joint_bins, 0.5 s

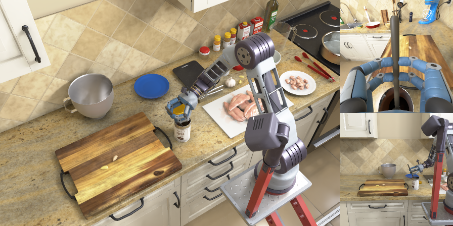R joints -3 31 119 72 75 -55, 680 255 185, -18 91 -38, 98 17 -6, 5, tips 18 -11 128, 18 10 129, -18 10 128, -18 -11 128. Torso joints 472. Base. Camera -145 748 1339, 56 -33 -76, -52 -85 -2

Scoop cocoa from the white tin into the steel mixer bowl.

115 114 122 115 111 160 0 128 128 128 128 128 128 128 128 128 128 128 128 128 128 128 128
